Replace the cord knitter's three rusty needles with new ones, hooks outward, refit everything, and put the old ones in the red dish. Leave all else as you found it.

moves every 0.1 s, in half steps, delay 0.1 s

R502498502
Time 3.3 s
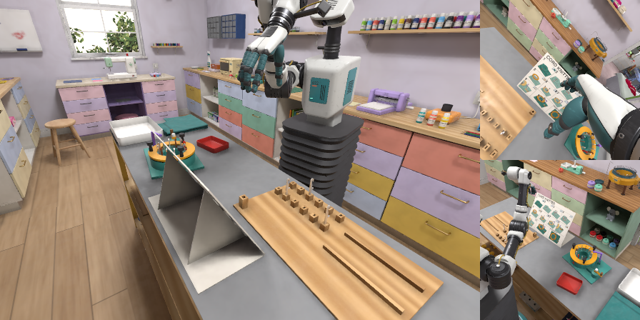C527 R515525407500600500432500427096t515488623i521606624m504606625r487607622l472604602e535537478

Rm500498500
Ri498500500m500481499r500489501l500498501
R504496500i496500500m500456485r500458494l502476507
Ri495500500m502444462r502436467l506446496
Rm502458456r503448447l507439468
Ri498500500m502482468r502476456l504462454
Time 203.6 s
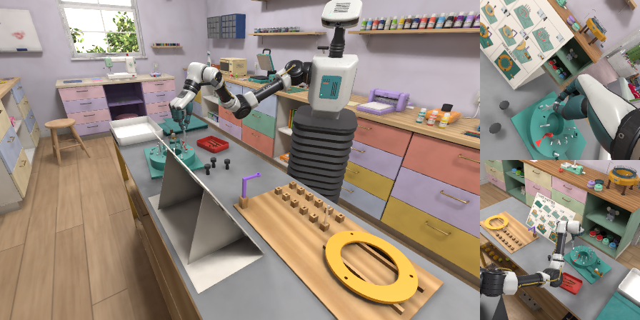C527 R438578473496600496439495421000t516541624i517556626m507544567r490542559l479540554e498574546

R476542516
R494538506500504500500
R502522502
hold
hold
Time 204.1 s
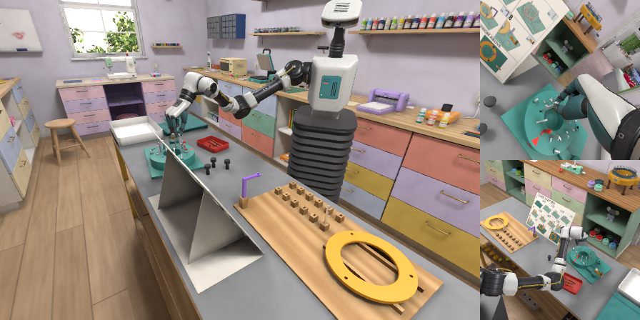C527 R435586475496600497435495424000t516541624i517556626m507544567r490542559l479540554e498577549

hold
R502496502
hold
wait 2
R502496502500494502500
R502500502500492502500
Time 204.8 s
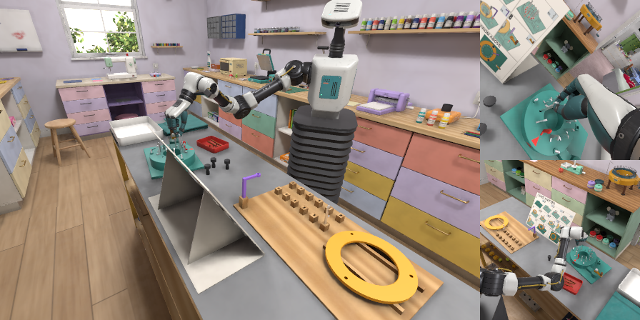C527 R435586475495600497435495424000t516541624i517556626m507544567r490542559l479540554e498577550

R502508502498494502500
R502512502
R504512502
R504510500
R504508500
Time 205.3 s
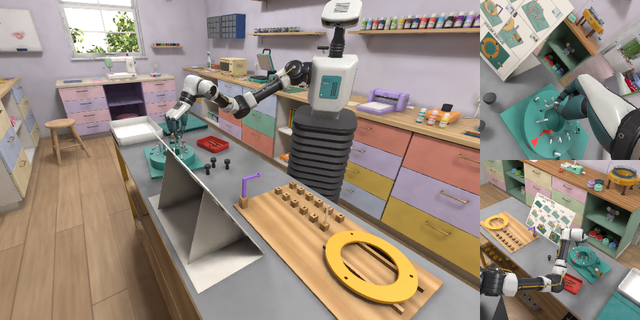C527 R434590475494600496438493422000t516541624i517556626m507544567r490542559l479540554e498578552

R502506502
R502502502
hold
hold
R504510500
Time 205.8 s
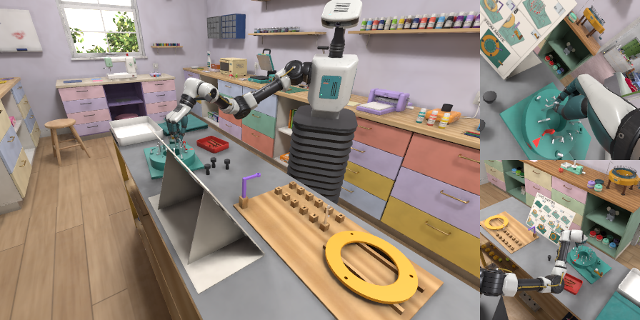C527 R434591475494600496438493422000t516541624i517556626m507544567r490542559l479540554e498578553

R504522500
R504530502
R502528502
R502522502
R502514502
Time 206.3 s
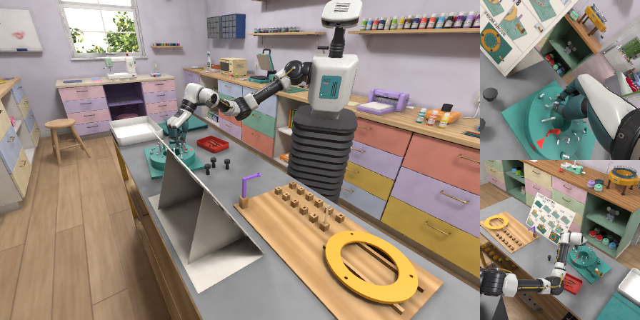C527 R434598475495600496438493422000t516541624i517556626m507544567r490542559l479540554e500581554

hold
hold
hold
Rt500503500i500496499
Rt500501500i500499500
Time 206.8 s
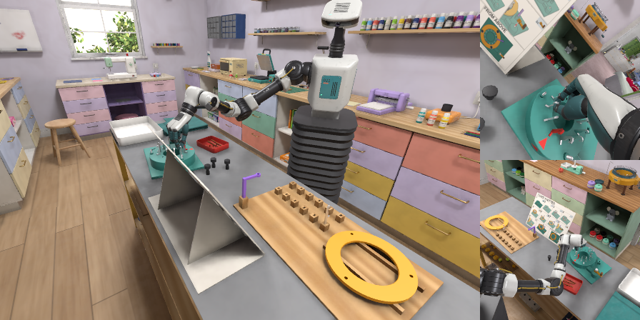C527 R434600475494600496438493422000t516540624i517556626m507544567r490542559l479540554e500581554

Rt500498500i500502500
Rt500496500i500504500
Rt500493499i499506499m500500502r500500502l500500501
Ri499504499r500500503l500499503
Rt500497500i499502500m500501503r500500504l501498503
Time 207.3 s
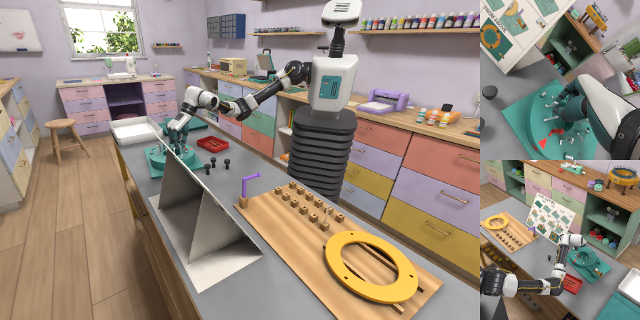C527 R434600475494600496438493422004t515534624i516561625m507545568r490542561l478540555e500581554

Rm500500502l501498503
Ri500499500m500500502r500500502l501499502
Rm499500502r500500502
Rm499500502l500500501
Rm500500502r500500502
Rr500499501l500501501
R504490500m500500502
R504478500r500499501l500501501
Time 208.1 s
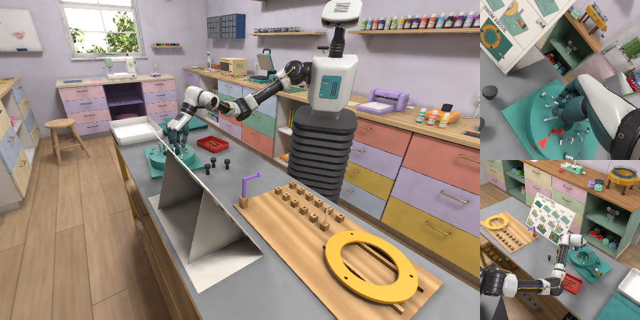C527 R435599475494600496438493422004t515533625i516560625m506545573r490541565l479539559e500581554

R502468500m500499501
R502466502m500499501
R504474502
hold
hold
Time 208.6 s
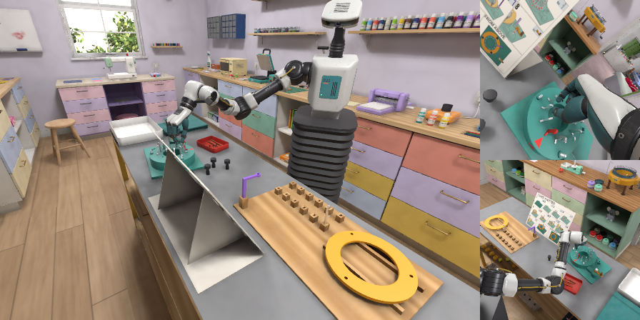C527 R435594475494600496438493422003t515533625i516560625m506544574r490540566l479539560e499579553

hold
B502503500
B509514500
B518527500
B525538500
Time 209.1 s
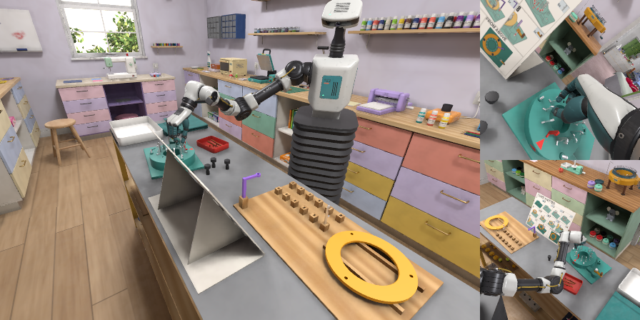C527 R439593469495600495438493422003t515533625i516560625m506544574r490540566l479539560e503579548

B528543500
R502498496502500500500 B527540500
B520530500
R492500512 B511517500
hold
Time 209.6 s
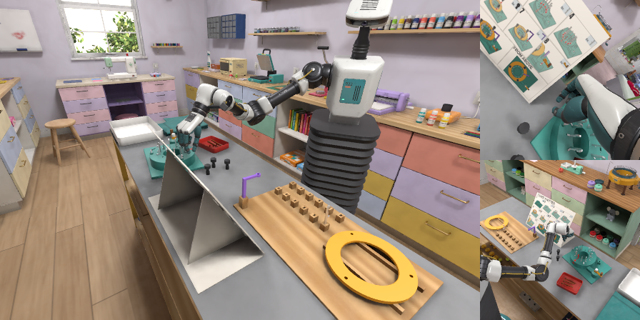C527 R452594452494600497438494422003t515533625i516560625m506544574r490540566l479539560e515579531

hold
hold
hold
hold
hold
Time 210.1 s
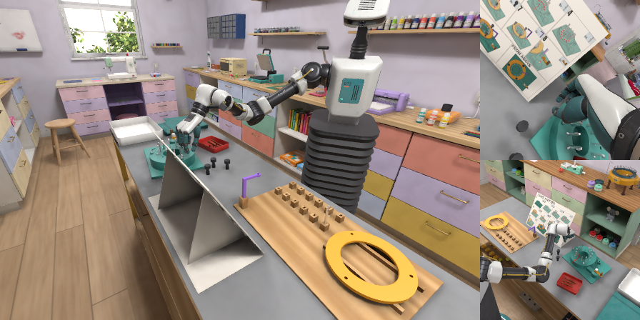C527 R451594453495600496438494422003t515533625i516560625m506544574r490540566l479539560e515579531

hold
hold
R512478496500498500500
R526464484500492500500
R556470464500482500500
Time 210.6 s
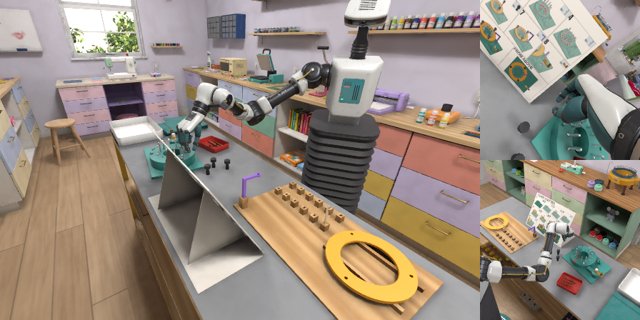C527 R453590451495600496440494420003t515533625i516560625m506544574r490540566l479539560e515579529

R582486446500474500500
R598494434500470500500
R600496432500468500500
R602496434498468500500
R604496432498466498500
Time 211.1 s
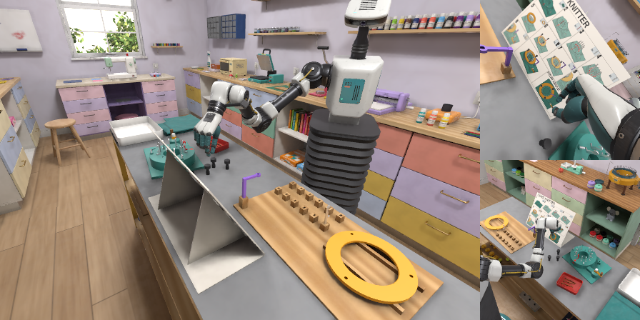C527 R477589435496600494464493407003t515533625i516560625m506544574r490540566l479539560e524586516

R602494432500468498500
R604494430500466500500
R604496430500466500500
R602496432500468500500
R602496432500468498500
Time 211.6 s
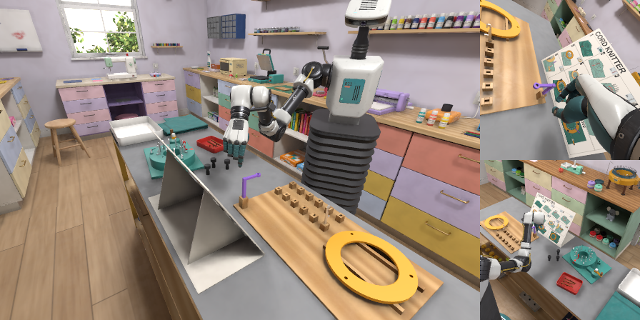C527 R507589414498600493496493400003t515533625i516560625m506544574r490540566l479539560e540588497

R602496432500466498500
R600496434498468500500
R604496432498468500500
R602496432500468500500
R602496432500466500500
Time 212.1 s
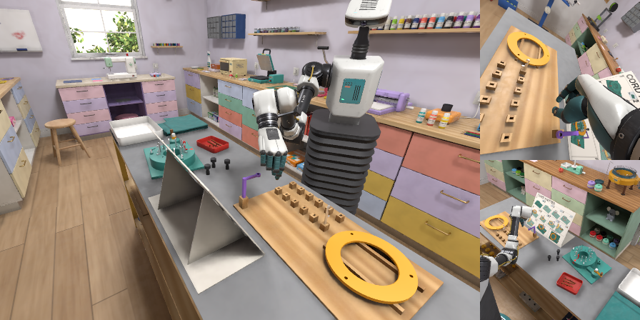C527 R531589397501600493523493403003t515533625i516560625m506544574r490540566l479539560e558584480

R600496432500468500500
R602496432500468498500
R594500438498470498500
R582506448498474500500
R554520466498484500500
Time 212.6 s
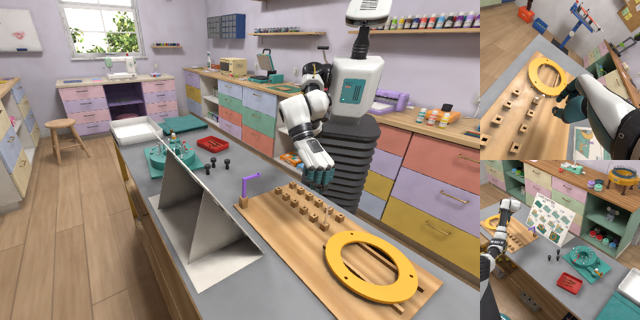C527 R555590380503600494549493413003t515533625i516560625m506544574r490540566l479539560e571572469

R526528484498492500500
R508522498t500499500
hold
hold
hold
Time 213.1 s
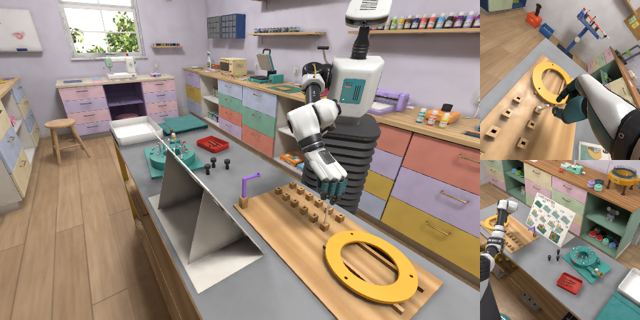C527 R558594378504600494552493415004t515533625i516560625m506544574r490540566l479539560e572572469

hold
R508512506500498500500
R512528510
R512534510500498500500
R508526506
R504514502
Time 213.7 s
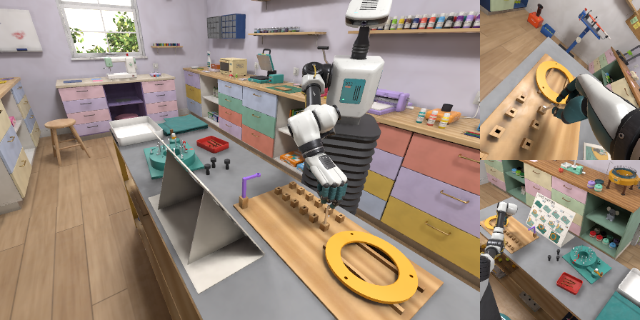C527 R560600379504600494554493416004t515533625i516560625m506544574r490540566l479539560e574576471

hold
hold
Rt500506500i500495500
hold
Rt500506500
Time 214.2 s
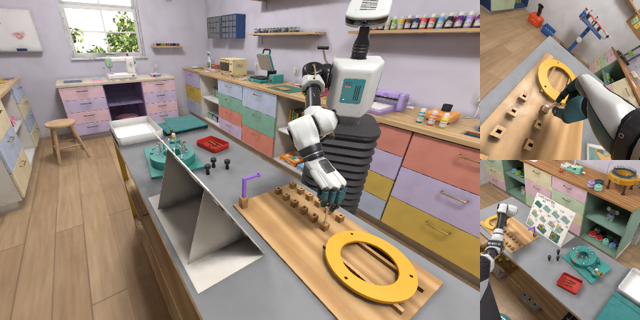C527 R560602379504600494554493416000t515536625i516557626m506544574r490540566l479539560e574576471

Rt500506500i501495500
Rt500505500i501495500
Rt500503499i501497499
Rt501506497i501493497m500500498r500500498l500500498
Ri501494497m500500497r500500497
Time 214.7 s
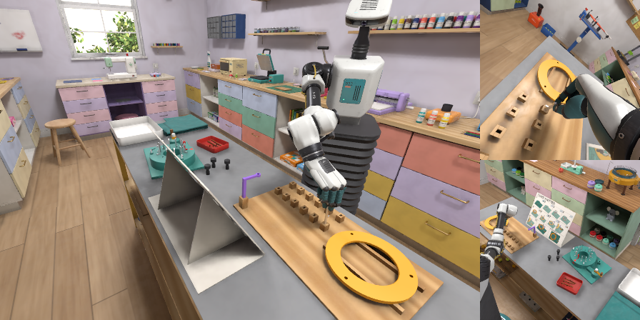C527 R560602379504600494554493416000t515539625i517555626m506544574r490540566l479539559e574576471

Rt501508498i501492498m500500497l501500497
R502494502m500500497r500500497
R502480502m500500497r500500497l501500498
R502464502
R504450502m500500497r499501498l500501498
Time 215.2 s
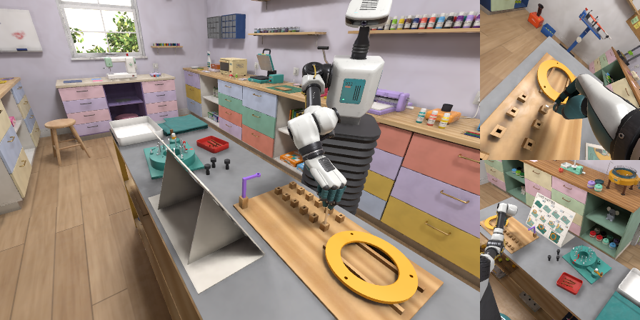C527 R560598379504600494554493416000t515540625i516554626m506544569r491540561l479539556e573575470

R504444502
R502448500
R502460500
R502476502m500500499r500501499l500500499
hold
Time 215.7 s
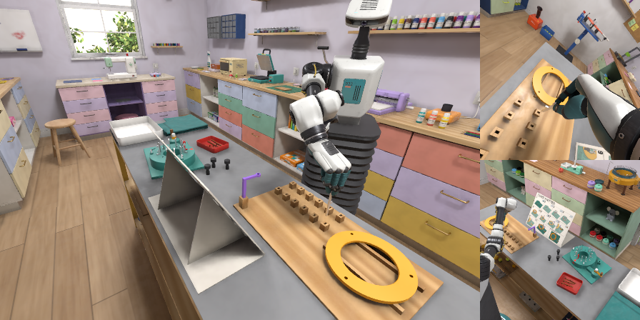C527 R560588379504600494554493416000t515540625i516554626m506544567r490541560l479540554e573571468

hold
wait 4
R504498500
hold
hold
R502496502
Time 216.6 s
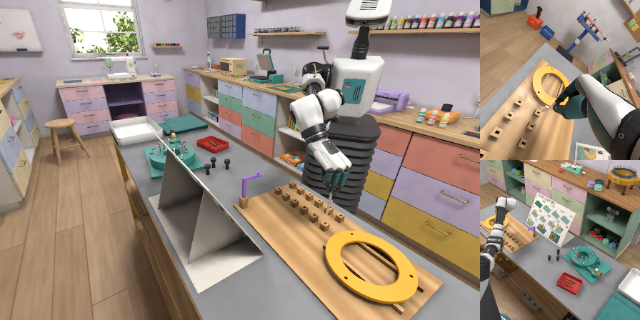C527 R560588379504600494554493416000t515540625i516554626m506544566r490542559l478540554e573571468

hold
B502496500
B507485501
B513471503
B516464503
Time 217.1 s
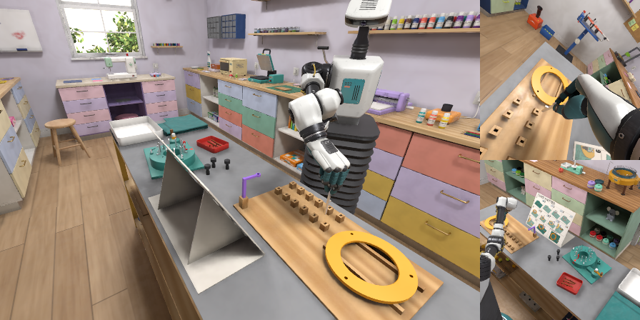C527 R556588378503600494554493416000t515540625i516554626m506544566r490542559l478540554e566571467

B514467503
B509479502
hold
hold
hold
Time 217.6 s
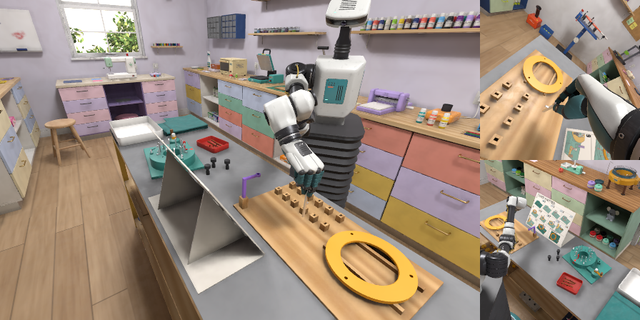C527 R545588377504600494554493416000t515540625i516554626m506544566r490542559l478540554e557571466

hold
hold
hold
hold
hold
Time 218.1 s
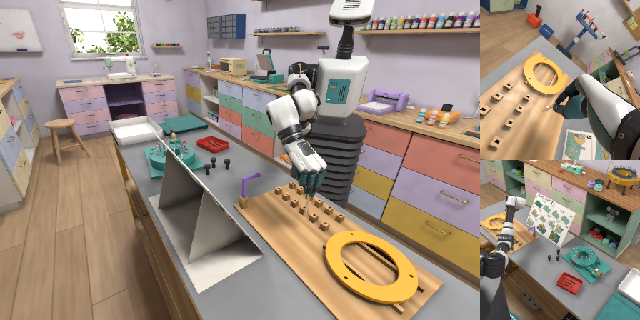C527 R544588378504600494554493416000t515540625i516554626m506544566r490542559l478540554e556571467

hold
hold
R502474502
R500448502
R492424508500506500500
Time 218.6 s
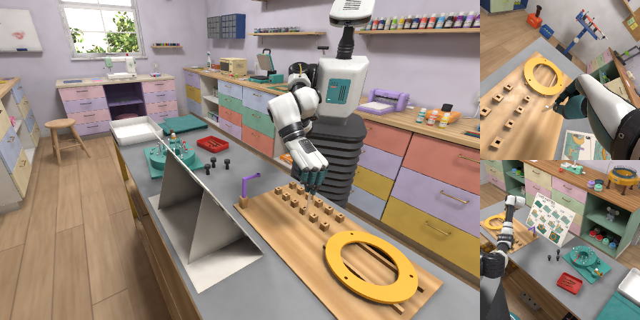C527 R545583377504600494554493416000t515540625i516554626m506544566r490542559l478540554e556568466

R480422520500514500500
R450438540500532500500t502508497
R422466560500550500500
R406488570500560500500
R402494574502564500500
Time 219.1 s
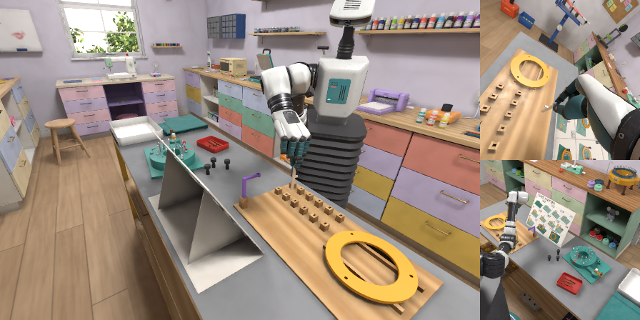C527 R529571389502600492523492403000t516540625i516554626m506544566r490542559l478540554e551574469

R402498576502566500500
R400498574502566500500
R398498576502566500500
R400496576502566500500
R400498576502566502500
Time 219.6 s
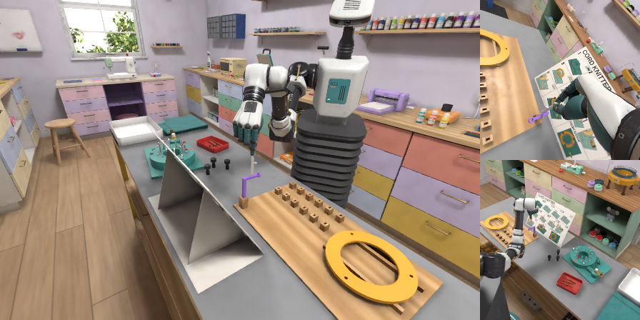C527 R499571411498600493458493410000t516540625i516554626m506544566r490542559l478540554e540583478

R400498574502564502500
R400498574500564500500
R398496576500566500500
R398496576502566500500
R400496574502566502500
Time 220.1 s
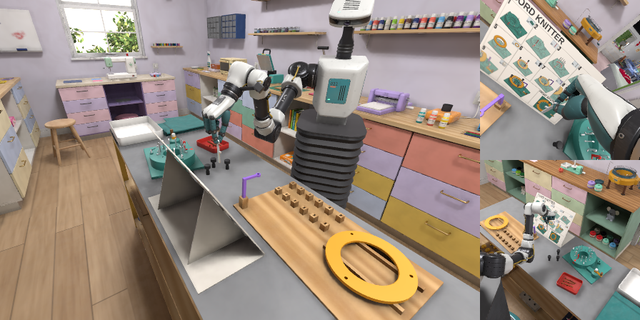C527 R474571429496600495418494444000t516540625i516554626m506544566r490542559l478540554e526584488

R400496574502566502500
R400498574502564500500
R400496574500564500500
R398496576500566502500
R400496574500566502500
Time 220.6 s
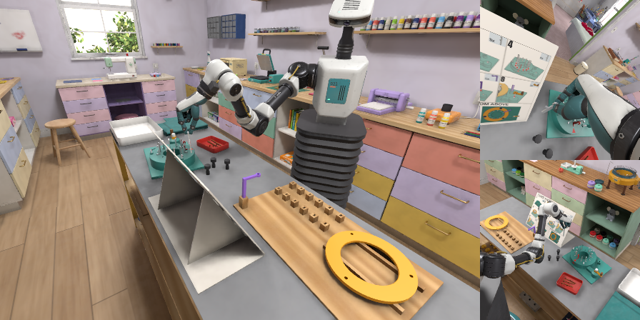C527 R447571449494600499400494500000t516540625i516554626m506544566r490542559l478540554e513577495

R400496574502564502500
R406496570502562502500
R408496568500560500500
R424508558500550500500
R440522546500540502500
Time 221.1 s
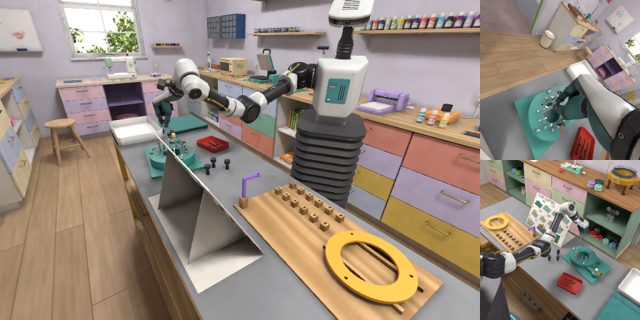C527 R421572467495600502415495553000t516540625i516554626m506544566r490542559l478540554e504561495

R464540530500526502500t501507498i501492497
R482548516500512502500
R496550506502504502500
R502542502
R504526500500500500500
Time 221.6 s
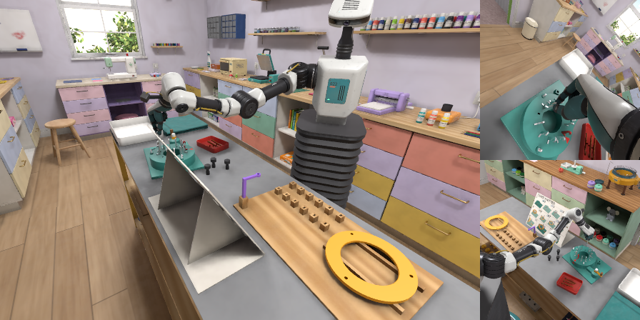C527 R415584471494600504423493563000t516539625i516554626m506544566r490542559l478540554e503561496

hold
hold
hold
hold
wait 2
R506498504500496502500
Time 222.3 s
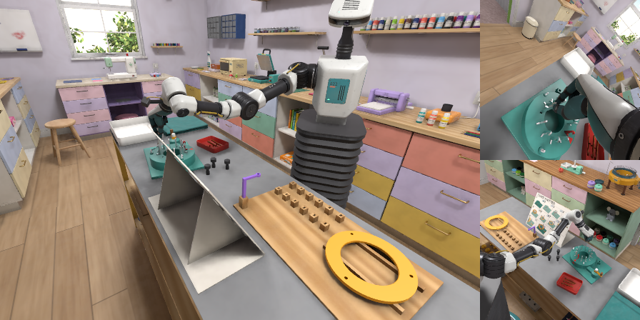C527 R415586471495600504423493563000t516539625i516554626m506544566r490542559l478540554e503561496

R508502506500492502500
R506508506
R504512504
R504514502
R504510500
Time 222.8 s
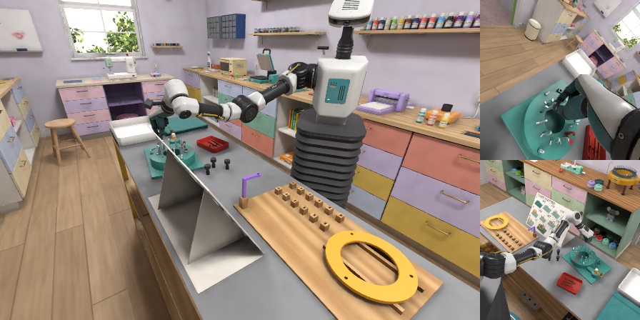C527 R416589472494600503421493560000t516539625i516554626m506544566r490542559l478540554e504566499

R504508502
R504506502
R504502502
R504498502
hold
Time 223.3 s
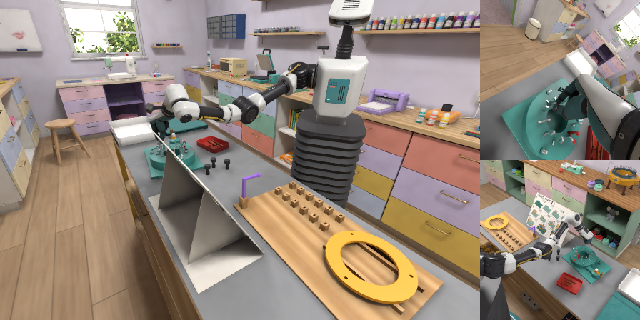C527 R416591471494600503421493560000t516539625i516554626m506544566r490542559l478540554e504567499

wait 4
R504494502
hold
hold
hold
R502508502
R502522502
R504532502
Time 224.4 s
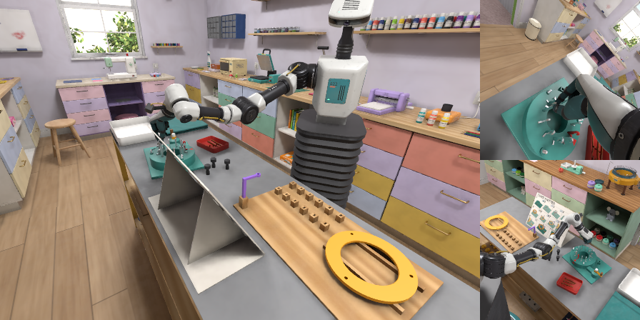C527 R416594472494600504421493560000t516539625i516554626m506544566r490542559l478540554e504568499

R504530502
R504522502
R504510502
R504502502
hold
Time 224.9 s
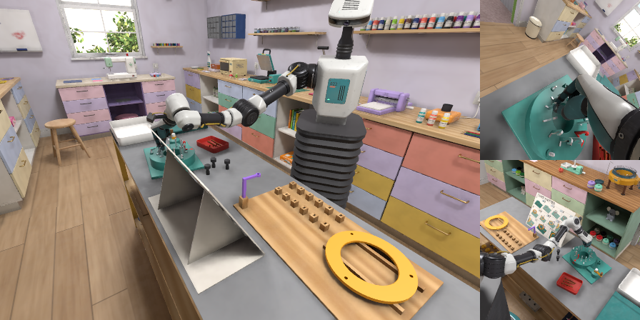C527 R416600472494600503421493560000t516539625i516554626m506544566r490542559l478540554e505570500

hold
Rt500504499i500496499
Rt500499500i500500501
Rt500498500i500502500
Rt500496500i499504499
Rt500494500i499507499m500500502r500500502l500500501
Rt500495499i499507498m500500505r500499504l501499503
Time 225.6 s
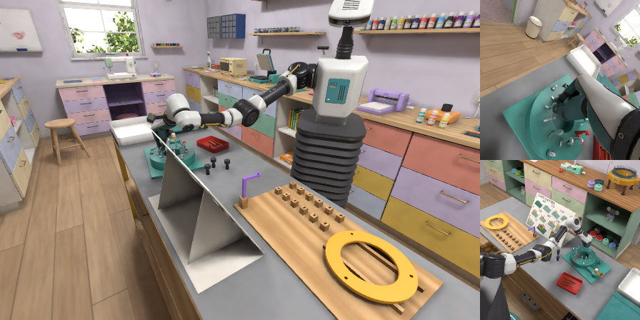C527 R416600472494600503421493560000t515536625i516556626m506544566r490542559l478540554e505570500

Rt500497500i500504500m500500505r500499505l501498503
Ri500501500m500500505r500499504l501498503
Rt500501500m500500502r500500502l500500502
Rm500500502r500500502l500500502
Rm500500502
